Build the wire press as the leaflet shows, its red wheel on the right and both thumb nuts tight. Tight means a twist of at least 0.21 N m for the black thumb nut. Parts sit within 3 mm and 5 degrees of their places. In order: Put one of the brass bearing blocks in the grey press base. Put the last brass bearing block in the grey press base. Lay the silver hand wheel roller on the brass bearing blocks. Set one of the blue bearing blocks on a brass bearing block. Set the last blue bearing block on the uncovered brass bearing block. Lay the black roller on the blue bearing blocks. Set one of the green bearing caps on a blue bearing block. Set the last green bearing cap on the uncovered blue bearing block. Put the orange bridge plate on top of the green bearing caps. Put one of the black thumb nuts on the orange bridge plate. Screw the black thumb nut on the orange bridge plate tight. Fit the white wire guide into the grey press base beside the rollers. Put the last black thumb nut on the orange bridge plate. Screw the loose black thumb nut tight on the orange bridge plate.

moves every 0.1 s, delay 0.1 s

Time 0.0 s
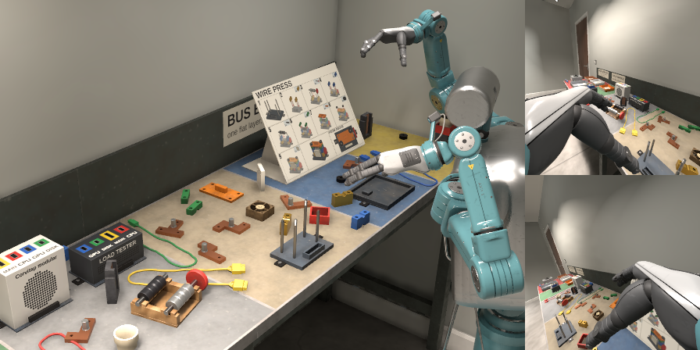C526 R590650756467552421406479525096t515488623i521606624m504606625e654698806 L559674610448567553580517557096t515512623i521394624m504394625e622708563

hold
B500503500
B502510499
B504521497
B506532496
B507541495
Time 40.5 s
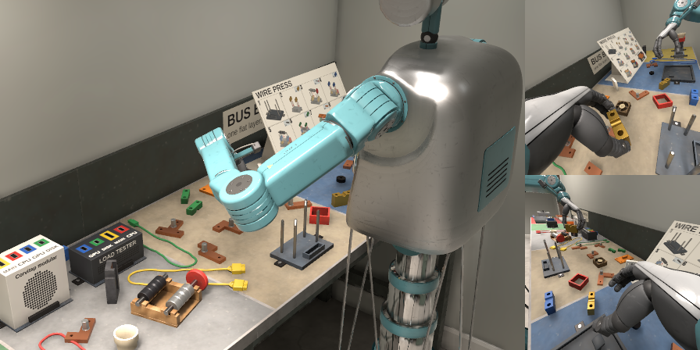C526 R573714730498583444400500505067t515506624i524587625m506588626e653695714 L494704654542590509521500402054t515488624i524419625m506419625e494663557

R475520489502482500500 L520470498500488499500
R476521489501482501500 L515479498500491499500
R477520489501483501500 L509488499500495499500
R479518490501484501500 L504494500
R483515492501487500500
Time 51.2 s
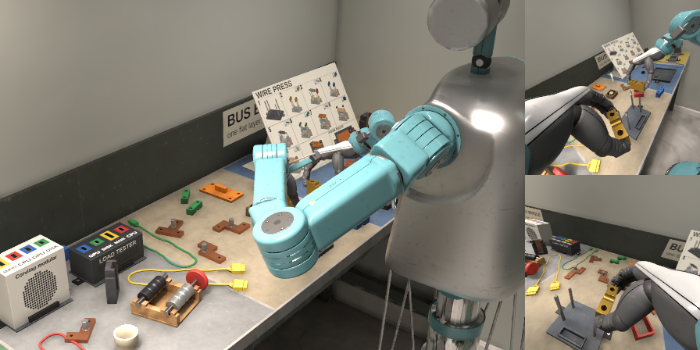C526 R537708662467585459422500563054t515511625i524581625m506581626e638701663 L518692610541590516536500407054t515488624i523419625m507418626e510655508

R492505495e495499501
R496506497e499501498 Lt502472495i500514499
R499507499e502501498
R500507500e503501498
R500506500e503501499
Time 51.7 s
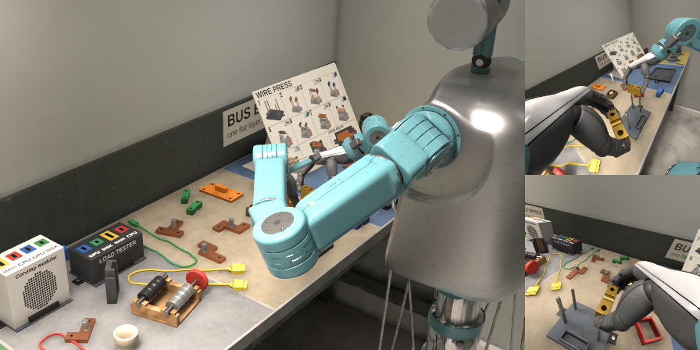C526 R534712660467585459422500562054t515511625i524581625m506581626e636700664 L518692610541590516536500407054t515488624i524419626m507418626e510655508

R500505500
hold
R501501500
hold
hold
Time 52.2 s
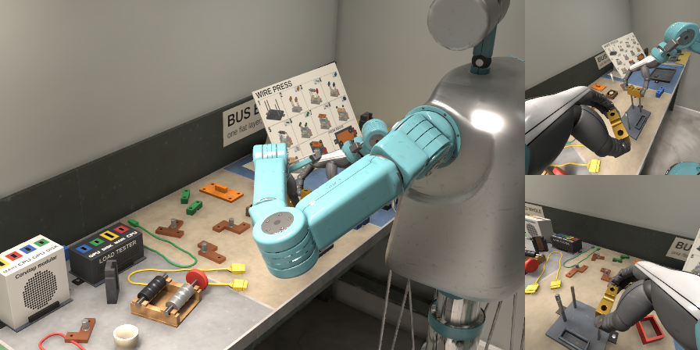C526 R534714660467585459422500562054t515511625i524581625m506581626e637701663 L518692610541590516536500407054t515488624i524419626m507418626e510655508

hold
R500500500
R500503500
R500510500
R500518500499500500500
R500526501
R501538501
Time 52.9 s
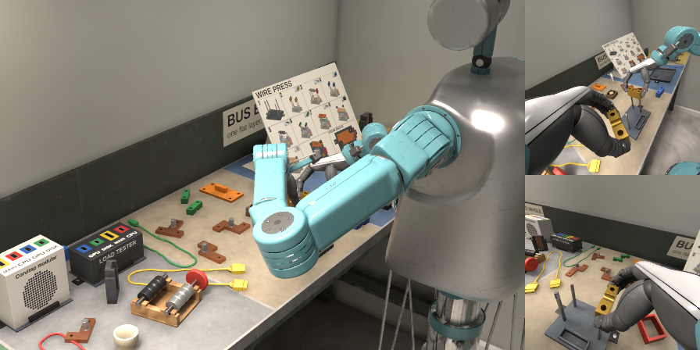C526 R534716660466585459422499562054t517511625i524580625m507580625e638701663 L518692610541590516536500407054t515488624i524419626m507418626e510655508

R501545501
R500543501t499530494i499483498m500492498
R500534501t498525494m500488497
R501530502t493522494i500496500m500487497
R502523503t490520494m500487497
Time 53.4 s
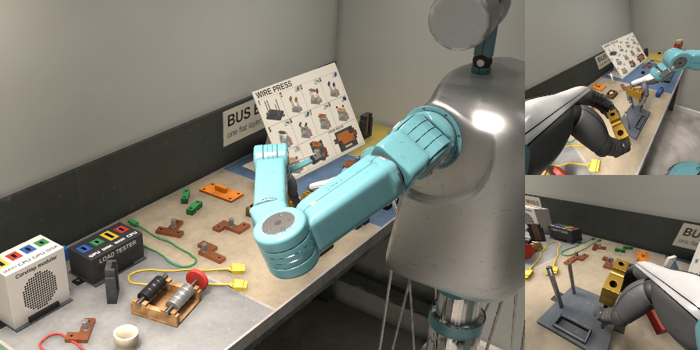C526 R533733660466584458422499562032t524523623i524567624m506572623e641702659 L518692610541590516536500407054t515488624i524419626m507418626e510655507

R503517504t489517495i499497499m500487497
hold
Rt487515496
hold
Rt486516495m499486496
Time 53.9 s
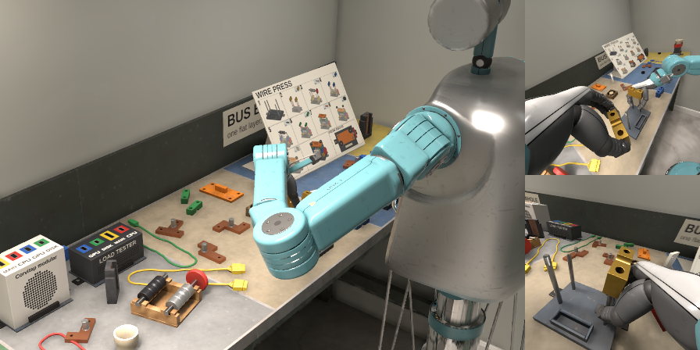C526 R533737659465584459422498563028t523525623i523563623m507573624e641702658 L518692610541590516536500407054t515488624i524419626m507418626e510655507

Lt504472494m499514497
R503507504t494508498m500493498
R501503502t501500500m501500500
R500500502t501499500i500501500m500501500
R500500501t500499500i500503500m500501500
Rt499499500i500503500m500502500
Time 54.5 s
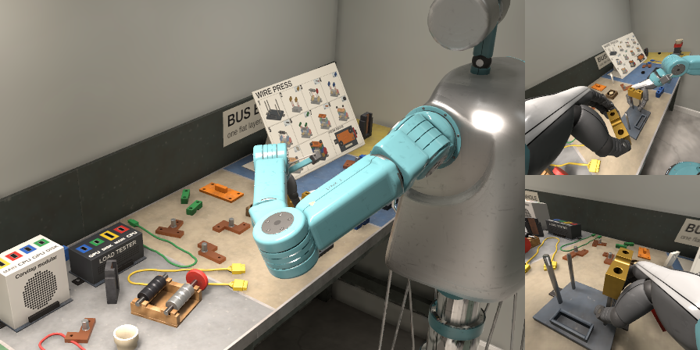C526 R533737659466585459422499563031t524523623i523563623m507574624e641703658 L518692610541590516536500407054t516487624i524418626m506418626e510655508

Rt499499500i500503500m500503500
R500498501t496491501i501514502m500509501
R501496502t493483501i501524502m500514501
R502494502500500501500t491477500i501528501m500516501 Lt501473495i499515498
R502491502500499502500t492481499i500515501m500509501
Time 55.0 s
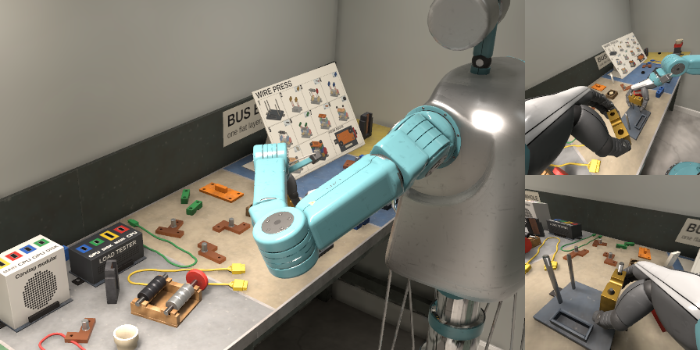C526 R533737660467585459422500562055t520511624i523578625m507583625e641702658 L518692610541590516536500407054t516487624i524418626m506418626e510655508

R503488502499499502500t496492499i500504500
R503485503499499502500t500502500
R503482502499499503500t502506501
R503478502499498504500
R503477501499498504500
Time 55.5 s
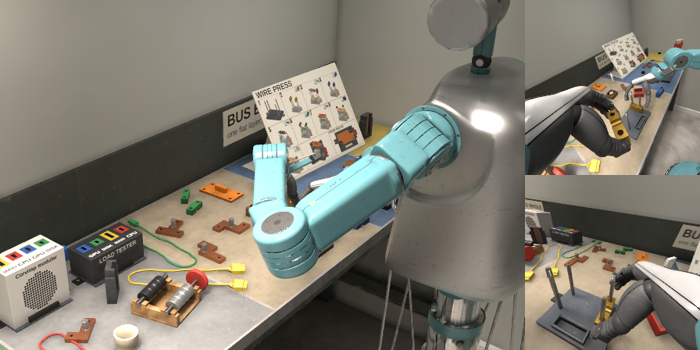C526 R534730661464583457421497561079t514499624i524592625m507593626e643702661 L518692610541590516536500407054t515488624i524419626m506418626e510655508

R503477501499498504500
R502479500499498504500
R501482500499499504500
R501487500499499503500
R501492499
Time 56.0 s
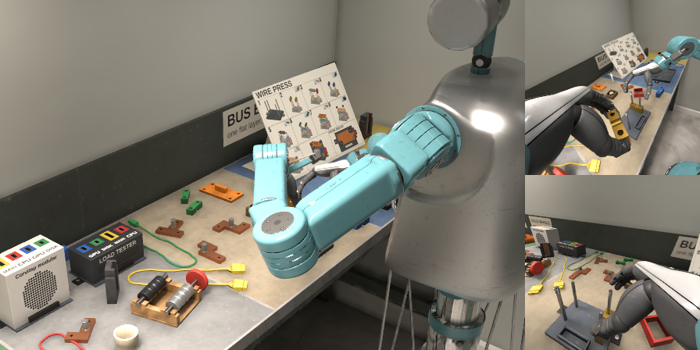C526 R535718661459579455419492559077t515501624i524592625m507593626e645701664 L518692610541590516536500407054t515488624i524419626m506418626e510655508

R500495499
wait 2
R500500500
hold
R501500501
R504498503 L500501504500499500500
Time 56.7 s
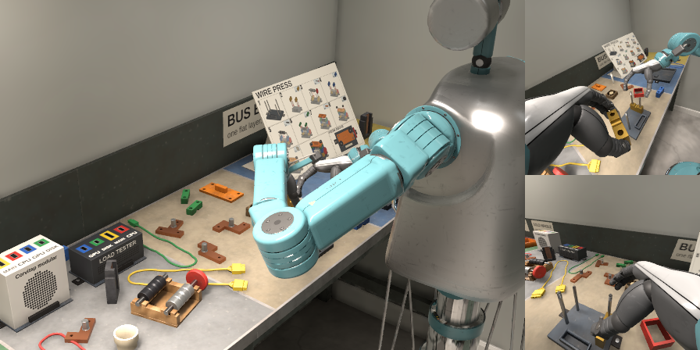C526 R535716661459579454419491558077t515501624i524592625m507593626e645701664 L518692610541590516536500407054t515488624i524419626m506418626e510655508

R508496506 L499504508500497500500
R515493511500501499500 L499510514500493500500
R523490517500501498500e519493516 L499514519500489500500
R531488523499501497500e527489521 L499517523500485500500
R537486527499502497500e532486522 L499517524500483500500
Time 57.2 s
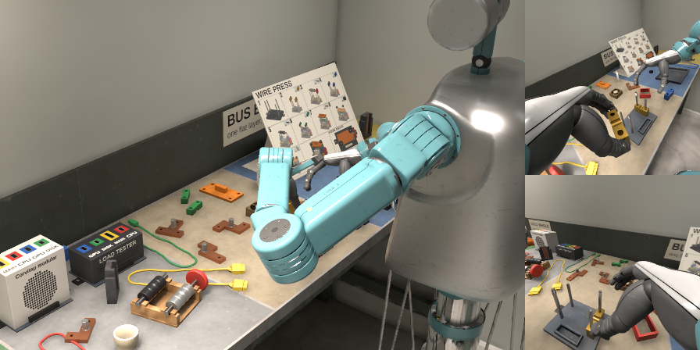C526 R543712666460579455420493559077t515501624i524592625m507593626e650699668 L518697617539590520547500412054t515488624i524419626m506418626e510661512

R540486528499502497500 L499517521500482501500
R540487529500501497500 L499516517500482501500
R540489529500501497500 L499513513500483500500
R541491530500501498500 L500511511500485500500
R541493530499501498500 L500508508500488500500
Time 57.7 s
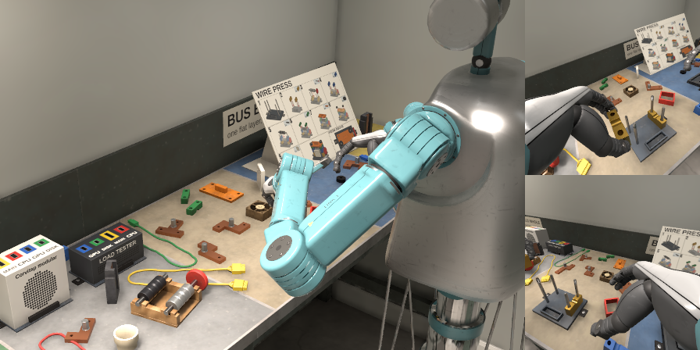C526 R564706681462581455421497561077t515501624i524592625m507593626e669690678 L517705627531590531572499430054t515488624i524419626m506418626e514675522

R541494529 L500505505500492501500
R537496527500501499500 L500502502500496501500
R532498524
R525499518500500499500 L500499500
R517499512
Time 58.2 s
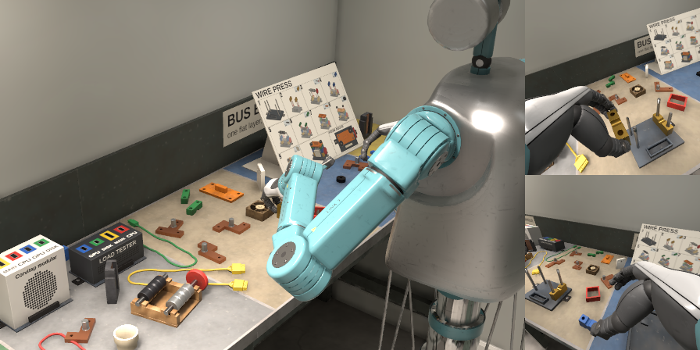C526 R583704695463581455422499563077t515501624i524592625m507593626e689674682 L517708629527590534579500438054t515488624i524419626m506418626e517680525

R509500506500500499500
hold
hold
hold
L501499502
L501500505
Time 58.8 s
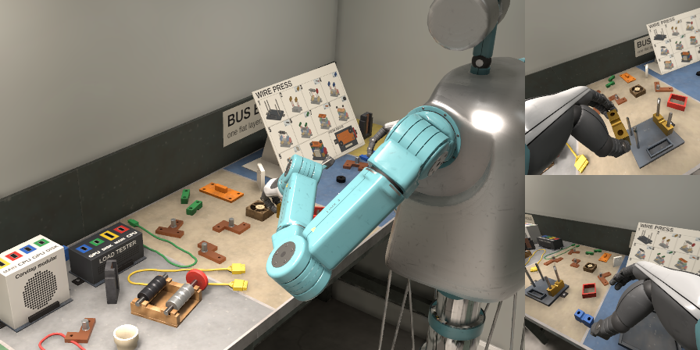C526 R586704697464582455422500562077t515501624i524592625m507593626e692670682 L517708629527590534578500438054t515488624i524419626m506418626e517680525

L501500510
L500500514
L501500518
L501501518
L501503515
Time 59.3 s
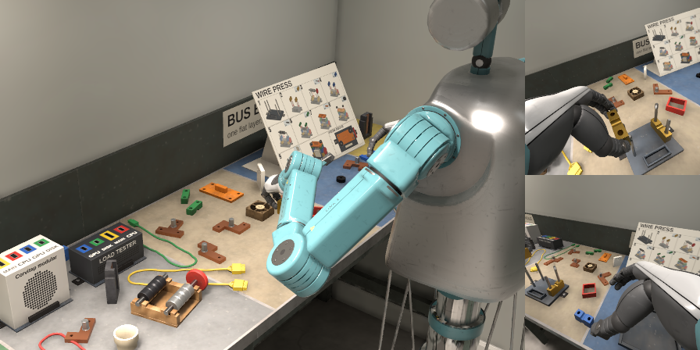C526 R586704697464582455422500562077t515501624i524592625m507593626e692670682 L517708636527590534578500438054t515488624i524419626m506418626e517682531

L500505510
R500500500 L500507505
L500507501
L500507500
L500506500
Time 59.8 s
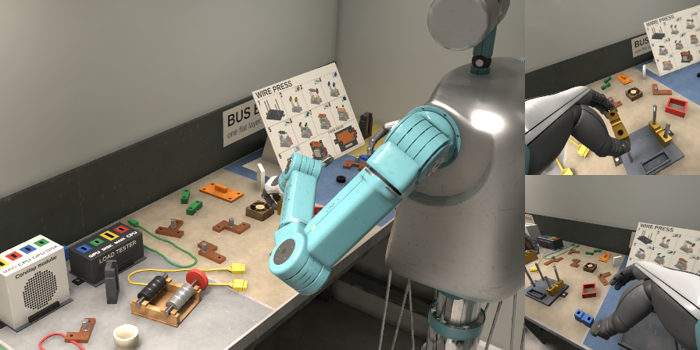C526 R586704697464582455422500562077t515501624i524592625m507593626e692670682 L517712639527590534578500438054t515488624i524419626m506418626e518684536

L500504500500500499500
L500502500
hold
L500500500
hold
hold
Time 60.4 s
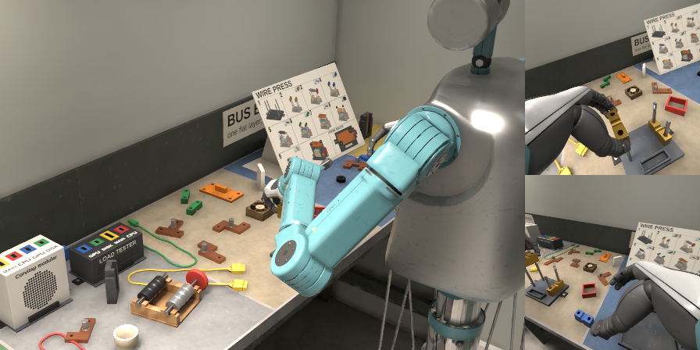C526 R586704697464582455422500562077t515501624i524592625m507593626e692670682 L517714640528590534578499438054t515488624i524419626m506418626e519685536

hold
L500500500
L500501500
L500503500
L500504499
L500506499501500501500
L500506499
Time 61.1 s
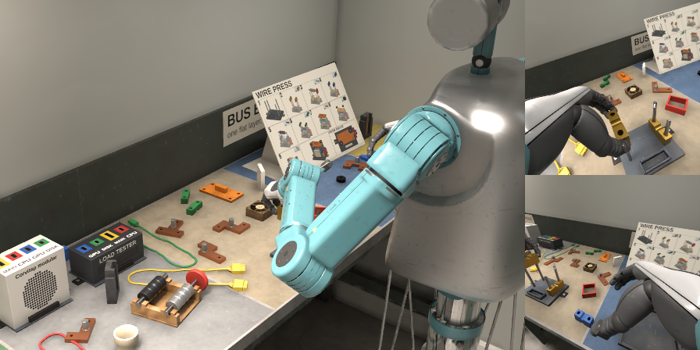C526 R586704697464582455422500562077t515501624i524592625m507593626e692670682 L517715640528590534578499438054t515488624i524419626m506418626e519685535

L501505500
L500503500
hold
hold
L500499500
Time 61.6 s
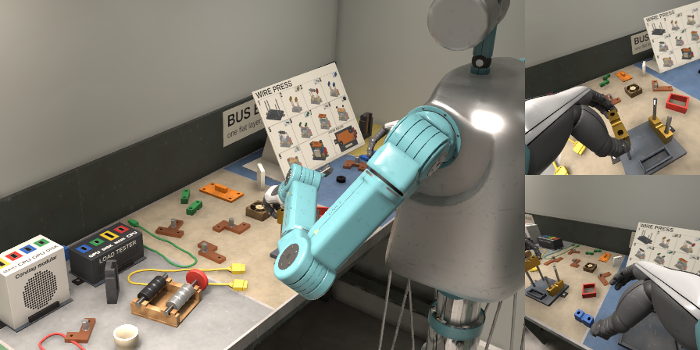C526 R586704697464582455422500562077t515501624i524592625m507593626e692670682 L517717639527590535578501438054t515488624i524419626m506418626e521686535

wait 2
L500502500
L500505500
L500512500
L500517500t503472495i498515498
L500524500e505504499
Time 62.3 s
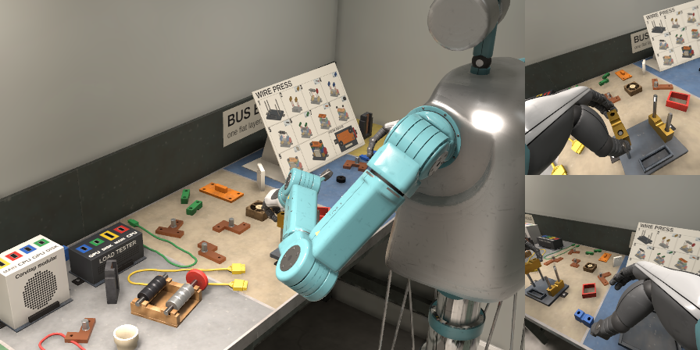C526 R586704697464582455422500562077t515501624i524592625m507593626e692670682 L517721640527590535578501438054t515488624i524419626m506418626e521687534

L500527500e506504499
L500529500e508505500
L500527500e509506501
L500522500500499500500e507505501
L500517500
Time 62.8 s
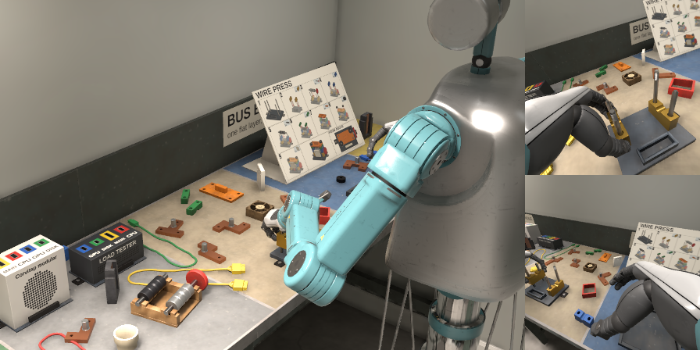C526 R586704697464582455422500562077t515501624i524592625m507593626e692670682 L517735640527590535578500438054t515488624i523419626m506419626e525689534

L500511500
L500505500
L500501500
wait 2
L500501500t501485499i499507500m500507499
Lt499500500i500500501m500501500
Lt500501500i500499500m500499500
Lt500501500i500498500m500498500
Lt500501500m500498500
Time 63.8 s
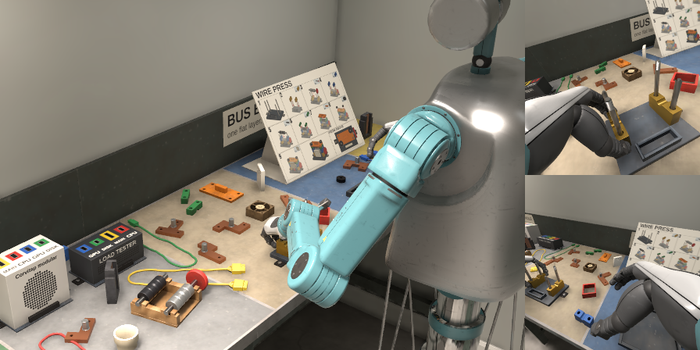C526 R586704697464582455422500562077t515501624i524592625m507593626e692670682 L517739640527590535579501439058t515490624i523417626m506417626e527691534

Lt500502500i500497500m500497500
Lt500508500i500492500m500492500
Lt500507500m500494500
Lt500504500i501496500
Li501500499
L500498500
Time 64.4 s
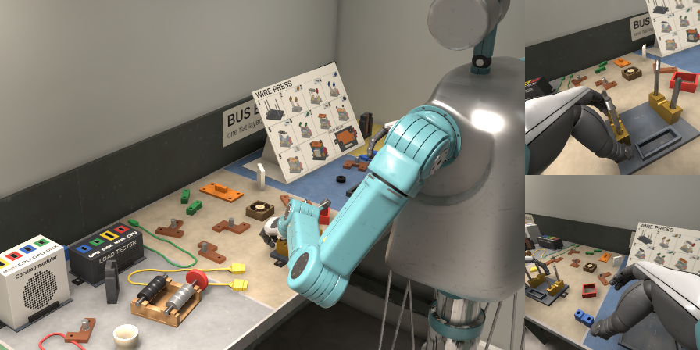C526 R586704697464582455422500562077t515501624i524592625m507593626e692670682 L517740640527590535579500439072t515497625i523409626m506410626e527691534

L500496500
L500490500m500500499
L500483500
L500473500
L500464500
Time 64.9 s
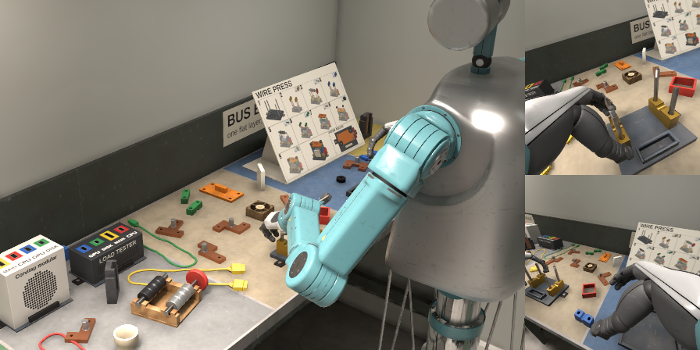C526 R586704697464582455422500562077t515501624i524592625m507593626e692670682 L517734640527590535579500439072t515497625i524410625m506410625e526690534

L500460500
L500461500
L500467500
L499476500e489492503
L500486500
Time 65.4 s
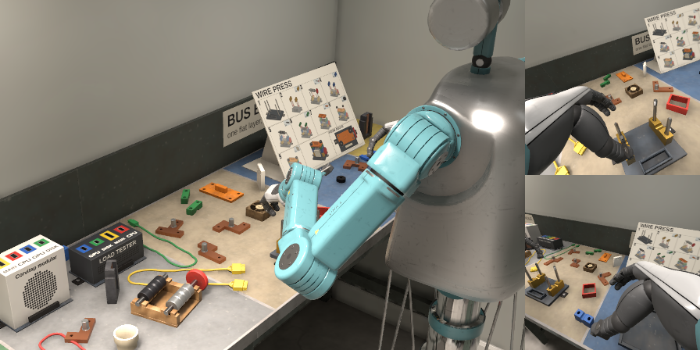C526 R586704697464582455422500562077t515501624i524592625m507593626e692670682 L517716640527590535579500439072t515497625i524410625m506410625e521686535

hold
hold
hold
hold
L496500496t500498500i500504500m500503500
L491499492t500493500i500510500m500508500
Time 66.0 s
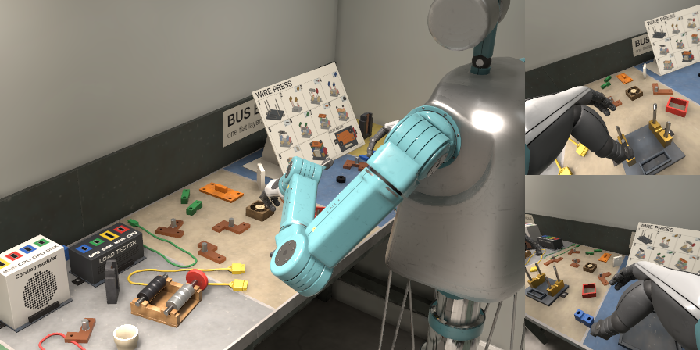C526 R586704697464582455422500562077t515501624i524592625m507593626e692670682 L517713640527590535579500439072t515497625i524410625m506410625e519685535

L483499483500499501500t500489500i500506500m500511500
L475500476499499502500t500490500i500506500m500505500
L468501468499498503500t500497500i500504500m500504500
L463502464500497504500t500497500m500502500
L462503462500497505500i500501500
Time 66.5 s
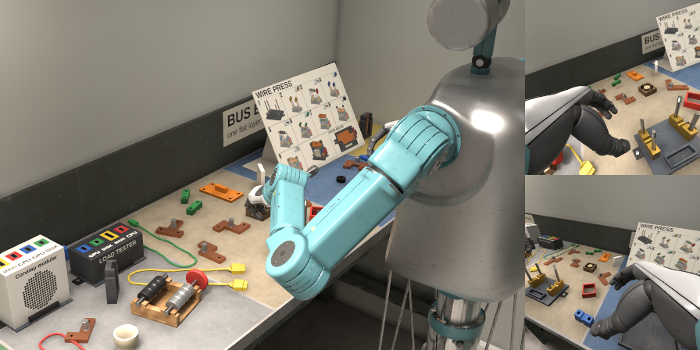C526 R586704697464582455422500562077t515501624i524592625m507593626e692670682 L505713628523591535580502440052t515487625i524420625m506420625e517679525

L461504462499497505500t501489499i499505500m500506499
L462506462499496506500t500499500i500501500m500501500
L461508462498495507500e500476473
L462509462498494507500
L462510463498494508500
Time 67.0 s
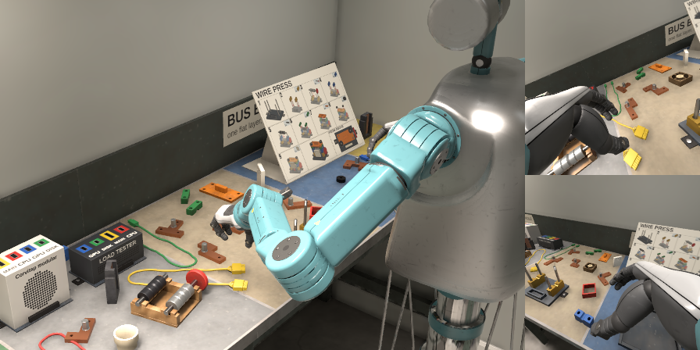C526 R586704697464582455422500562077t515501624i524592625m507593626e692670682 L484716608511593534584510446046t515484625i524422625m506423625e516667509

L463512463498493508500
L464513464498493509500
L467514466498493509500
L470513470497493508500
L477510478498494507500
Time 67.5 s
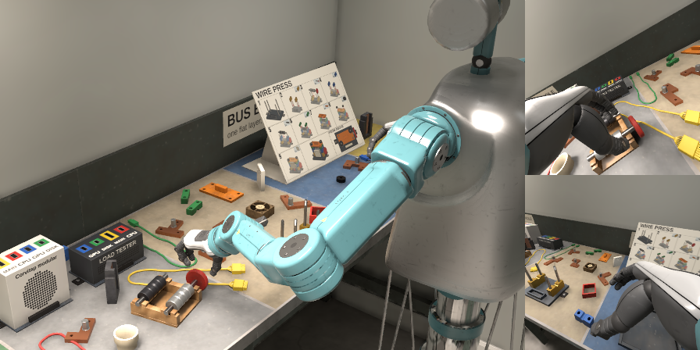C526 R586704697464582455422500562077t515501624i524592625m507593626e692670682 L465723590493595532587521456047t515485625i524422625m506422625e519661500

L485508485498496505500
L493505492
L497501498500499501500
hold
hold
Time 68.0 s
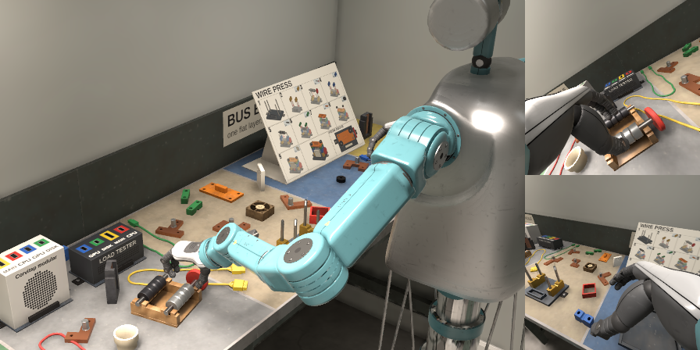C526 R586704697464582455422500562077t515501624i524592625m507593626e692670682 L459725584486594530588526460047t515485625i524422625m506422625e520663499

hold
hold
L500504501
L499509503
L497517505
L495523507
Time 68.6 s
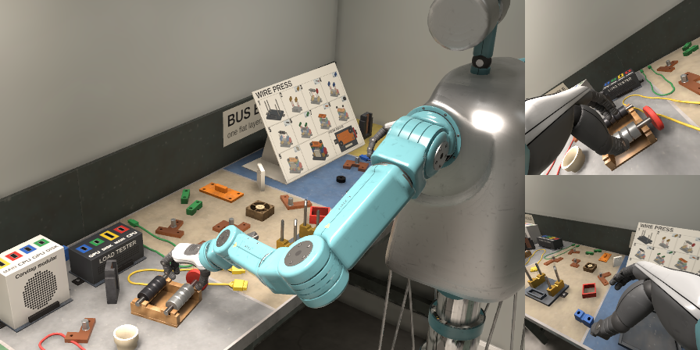C526 R586704697464582455422500562077t515501624i524592625m507593626e692670682 L459728585486594530588526460047t515485625i524422625m506422625e521665500

L495526508
L496524508
L498518505
L498511503
hold
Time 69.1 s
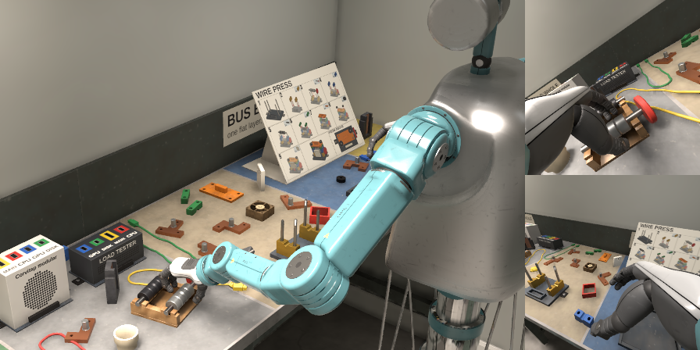C526 R586704697464582455422500562077t515501624i524592625m507593626e692670682 L457739589486594530588526460047t515485625i524422625m506422625e522674507

hold
L500500500
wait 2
Lt500495500i500505500m500504500
hold
Lt500495500i500505500m500504500
Lt500495500i500505500m500504500
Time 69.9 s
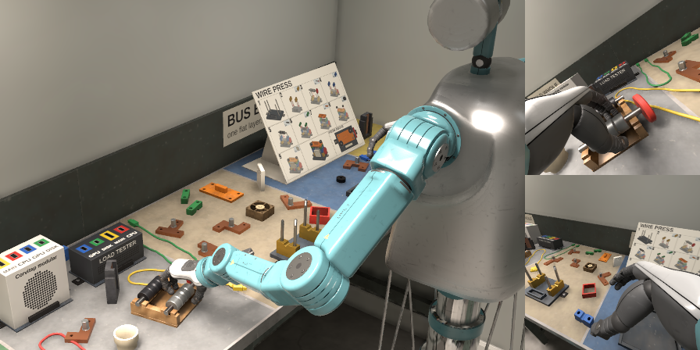C526 R586704697464582455422500562077t515501624i524592625m507593626e692670682 L457740589486594530588526460040t515481625i524426625m506426625e523675508

Lt500495500i500504500m500504500
Lt500495499i500504500m500504500
Lt500495499i500504500m500504500
Lt500496500i500505500m500504500
Lt500501500i500499500m500504500
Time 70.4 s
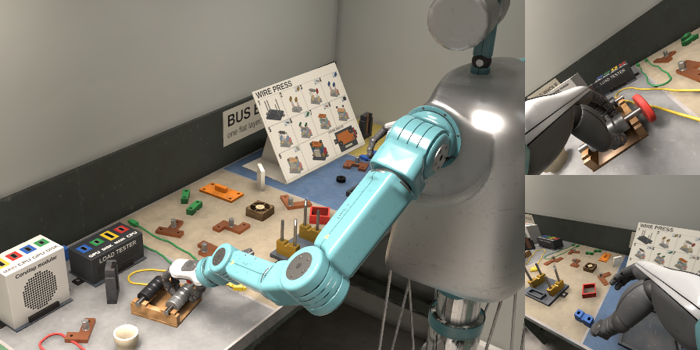C526 R586704697464582455422500562077t515501624i524592625m507593626e692670682 L457740589486594530588526460029t515475624i524431625m506431625e523675508

Lt500495499i499503499m500502499
Lt501482495i499509497m500507497
Lt503471490i498515496m500512495
L500499500t503469488i498516495m499514494
L500496500i498517495
L500489500m499514495
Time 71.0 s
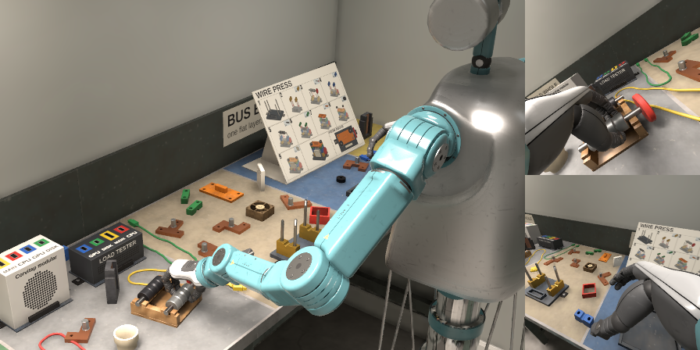C526 R586704697464582455422500562077t515501624i524592625m507593626e692670682 L457740589486594529588526460025t515473624i524432625m506433625e523675508

L500480500e493486493
L500470500
L500462500
L500463500
L500471500
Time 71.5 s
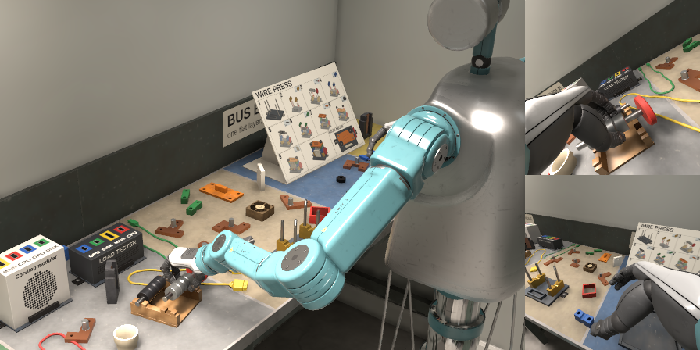C526 R586704697464582455422500562077t515501624i524592625m507593626e692670682 L457730589486595529588526460025t514473624i524433625m506433625e520668505

L501483500
L500491500
hold
Lt505470488
hold
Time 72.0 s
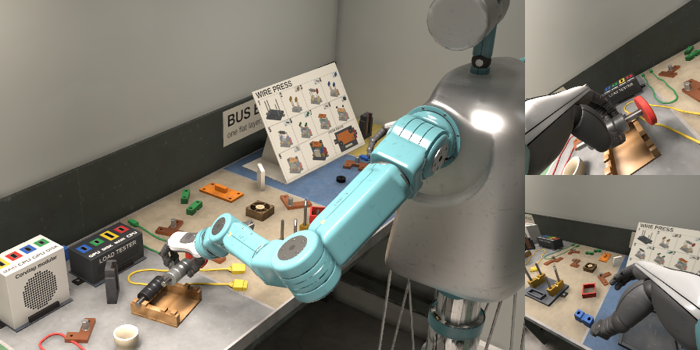C526 R586704697464582455422500562077t515501624i524592625m507593626e692670682 L457722589486595529588526460025t514473624i524433625m506433625e518664503

L501497500
L502493501
L504486504
L510477509500501500500
L517469516501503499500
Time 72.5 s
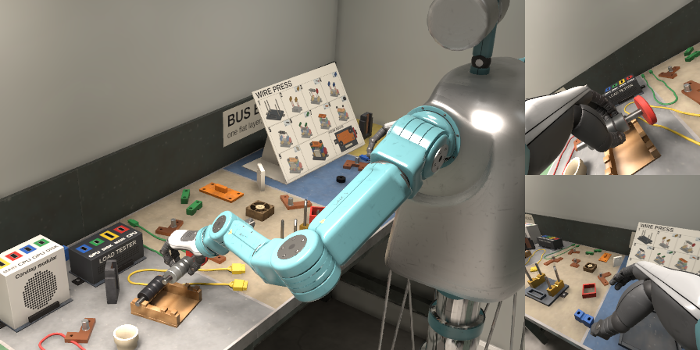C526 R586704697464582455422500562077t515501624i524592625m507593626e692670682 L457720589486595529588526460025t514473624i524433625m506433625e518663502

L524466524501503499500
L530467531501503500500
L535471536501504500500
L537476537501504499500t506470488m500514494e494515520
L538481538501504499500e495520526
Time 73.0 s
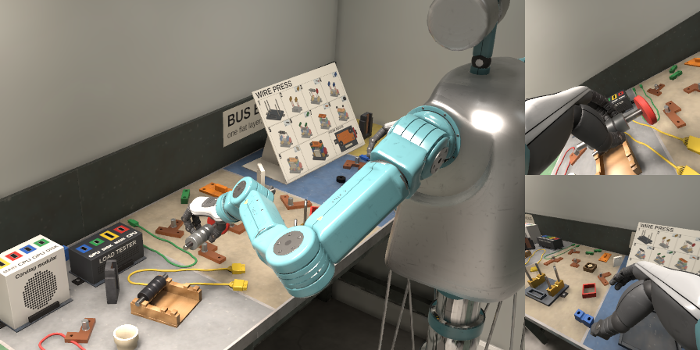C526 R586704697464582455422500562077t515501624i524592625m507593626e692670682 L470705603488594531586526456025t514473624i524433625m506433625e516663505

L539484539502503499500e497524531
L540487540502503499500e498525536
L540489540501504499500e500525540
L540492540501504500500e502525543
L541495541501504500500e505523545
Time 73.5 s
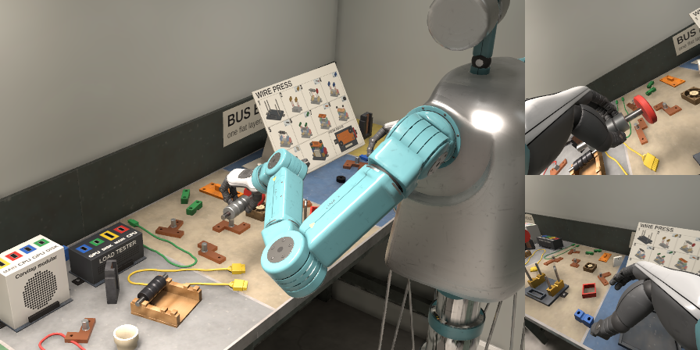C526 R586704697464582455422500562077t515501624i524592625m507593626e692670682 L490699623491594533583525451025t516473624i524433625m507433625e514676522

L541498541502504499500e508521546
L540501540502503499500e511518545
L539507539501503499500e515517542
Re499503498 L538512537501504499500e517515537
L533519532501504499500e518513528
